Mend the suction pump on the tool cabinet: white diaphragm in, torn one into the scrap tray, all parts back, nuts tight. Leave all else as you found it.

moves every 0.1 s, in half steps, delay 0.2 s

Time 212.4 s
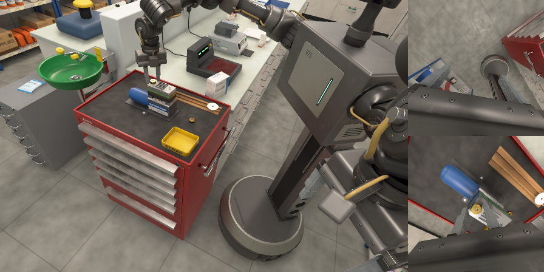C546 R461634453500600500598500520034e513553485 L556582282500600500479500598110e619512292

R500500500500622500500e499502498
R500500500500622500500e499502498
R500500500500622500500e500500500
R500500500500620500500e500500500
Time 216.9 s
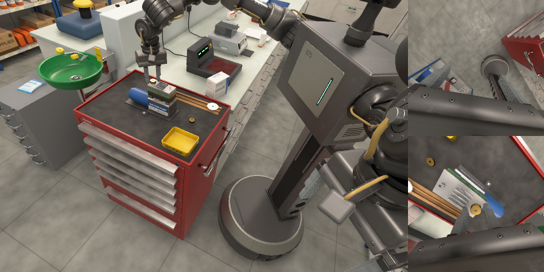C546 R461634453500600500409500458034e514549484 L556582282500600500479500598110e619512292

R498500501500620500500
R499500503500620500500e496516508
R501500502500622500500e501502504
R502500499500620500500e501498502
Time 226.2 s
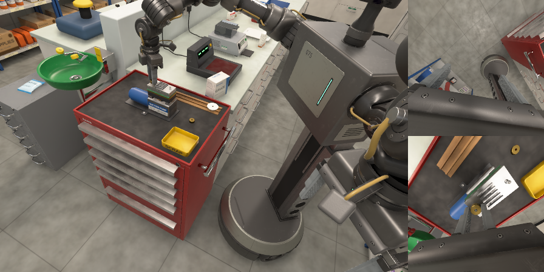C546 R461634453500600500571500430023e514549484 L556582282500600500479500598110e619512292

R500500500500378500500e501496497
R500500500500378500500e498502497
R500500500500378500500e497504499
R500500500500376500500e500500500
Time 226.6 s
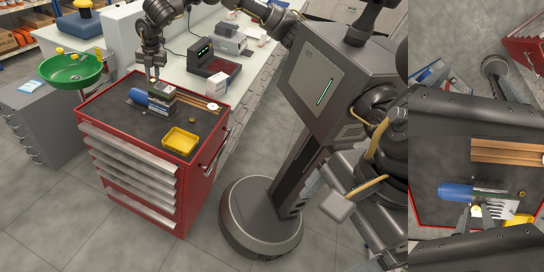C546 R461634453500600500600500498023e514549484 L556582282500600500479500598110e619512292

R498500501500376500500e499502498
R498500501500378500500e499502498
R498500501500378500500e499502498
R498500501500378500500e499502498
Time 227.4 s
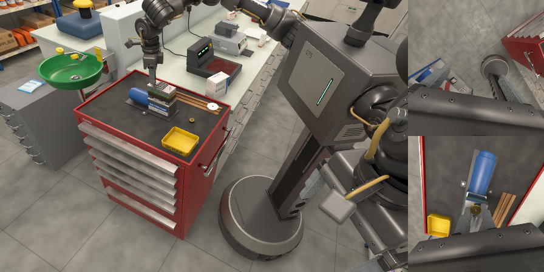C546 R461634453500600500474500597023e514549484 L556582282500600500479500598110e619512292

R499500498500378500500e501502502
R499500498500378500500
R499500498498376501500e500498500
R499500498498378501500e498502504
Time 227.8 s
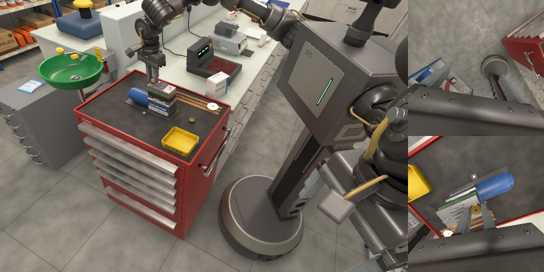C546 R461634453500600500414500552023e514550484 L556582282500600500479500598110e619512292

R500500500500386500510
R500500500500426500500
hold
hold
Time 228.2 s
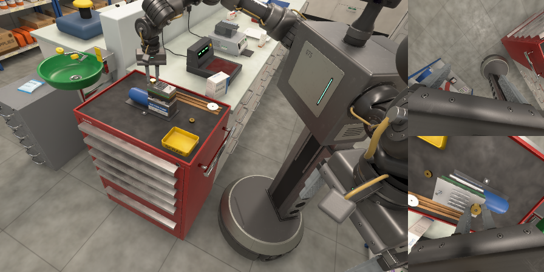C546 R461634453500600500407500462023e514548483 L556582282500600500479500598110e619512292

R500500500500508500500
R500500500500548500500
R500500500500592500500
R500500500500618500500
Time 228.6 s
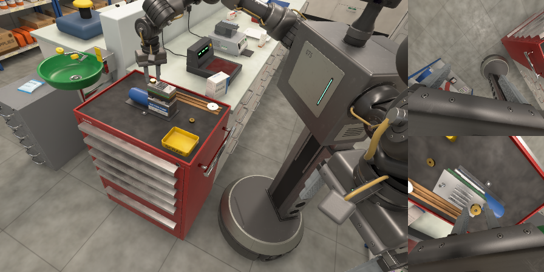C546 R461634453500600500409500459033e514548483 L556582282500600500479500598110e619512292

R498500501500622500500
R501502502500622500500e496514505
R501500502500622500500e499502503
R501498502500620500500e500498500
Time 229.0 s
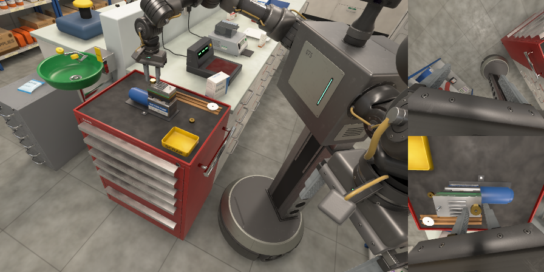C546 R461634453500600500405500531033e513552485 L556582282500600500479500598110e619512292

R502498499500620500500e500500500
R502500499500624500500e499500498
R500500500500622500500e499498498
R498500501500620500500e499500498
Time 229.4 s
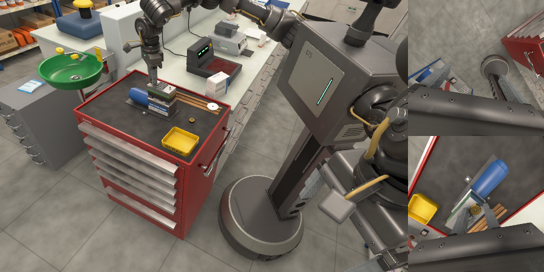C546 R461634453500600500463500593033e513553485 L556582282500600500479500598110e619512292

R500500500500622500500e499500498
R500500500500622500500e499500498
R500500500500620500500e501496497
R500500500500622500500e499498496
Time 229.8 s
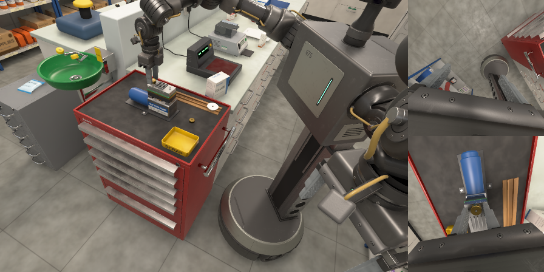C546 R461634453500600500548500588033e513553485 L556582282500600500479500598110e619512292

R502500499500622500500
R501500502500624500500e498502501
R501500502500622500500e501496497
R500498500500622500500e502494496
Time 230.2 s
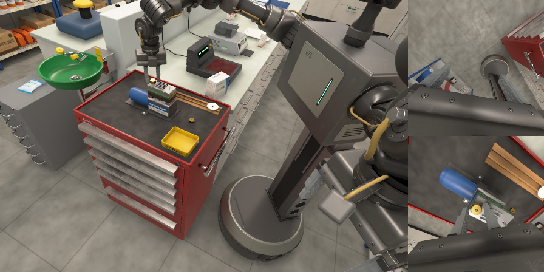C546 R461634453500600500598500520033e513553485 L556582282500600500479500598110e619512292

R502500499500622500500e499502498
R500500500500622500500e499500498
R500500500500620500500e499500498
R501500502500624500500e498504501
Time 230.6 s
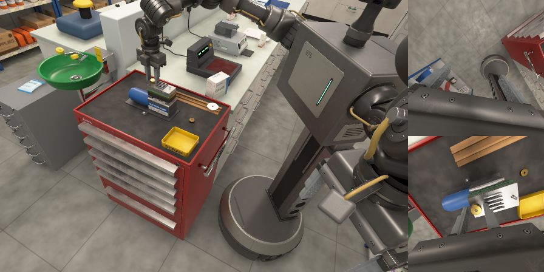C546 R461634453500600500572500430033e513553485 L556582282500600500479500598110e619512292

R500500500500614500466
R501500502500574500500
R500500500
hold
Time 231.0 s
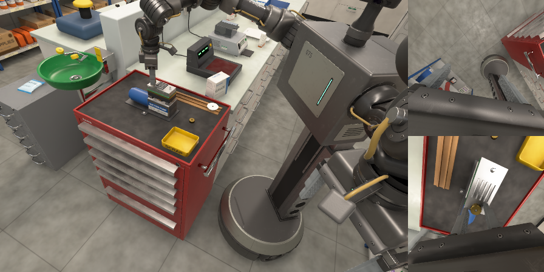C546 R461634453500600500505500400031e512554485 L556582282500600500479500598110e619512292

R500500500500492500500
R500500500500452500500
R500500500499408498500e508480497
R500500500499384498500
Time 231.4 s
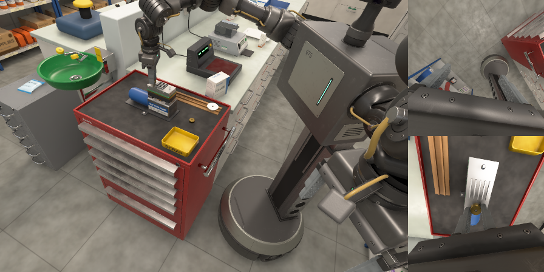C546 R461634453500600501497501400023e512554485 L556582282500600500479500598110e619512292

R500500500500376500500
R500500500500376500500
R500500500500378500500e504490499
R500500500500380500500e499502503
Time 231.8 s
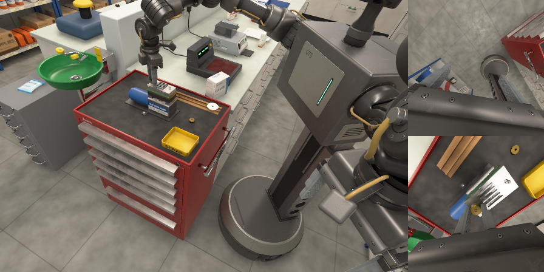C546 R461634453500600500563500422023e513551484 L556582282500600500479500598110e619512292

R500500500499378498500
R500500500499378498500e501500502
R500500500500378500500e499504503
R500500500500380500500
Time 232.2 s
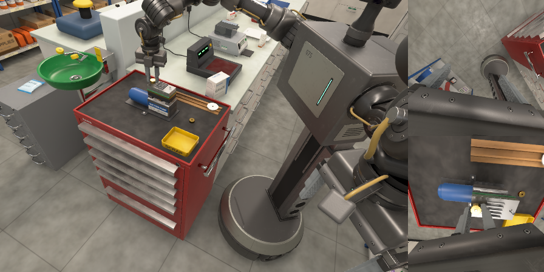C546 R461634453500600500600500498024e514549484 L556582282500600500479500598110e619512292

R500500500500378500500e500498500
R500500500500376500500e500502500
R498500501500378500500e500502500
R498500501500378500500e500502500
